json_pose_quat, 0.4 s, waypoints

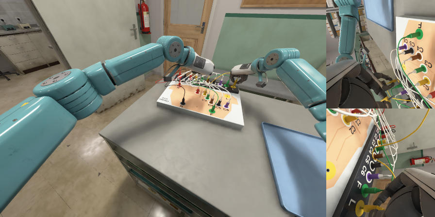R 749 -406 88, 40 -37 -84, 73 69 4, 1, tips 17 36 124, 18 57 126, 6 45 62. L 664 -174 177, 76 -33 -56, 40 92 0, 0, tips 15 -36 124, 16 -58 125, 6 -45 63. Base. Head 0 43. Camera 202 0 390, 73 0 -68, 0 -100 0
{"right": {"position": [0.749, -0.406, 0.088], "rotation": [0.266, 0.384, 0.879, -0.093], "gripper": 0.001, "thumb": [0.017, 0.036, 0.124], "index": [0.018, 0.057, 0.126], "middle": [0.006, 0.045, 0.062]}, "left": {"position": [0.664, -0.174, 0.177], "rotation": [0.460, 0.178, 0.864, -0.096], "gripper": 0.000, "thumb": [0.015, -0.036, 0.124], "index": [0.016, -0.058, 0.125], "middle": [0.006, -0.045, 0.063]}, "base": [0.000, 0.000, 0.000], "head": [0.001, 0.751]}

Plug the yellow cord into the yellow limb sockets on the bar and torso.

{"right": {"position": [0.748, -0.407, 0.079], "rotation": [0.265, 0.384, 0.879, -0.094], "gripper": 0.000, "thumb": [0.019, 0.050, 0.119], "index": [0.019, 0.042, 0.119]}, "left": {"position": [0.664, -0.175, 0.177], "thumb": [0.015, -0.046, 0.121], "index": [0.017, -0.048, 0.122]}, "head": [0.003, 0.749]}
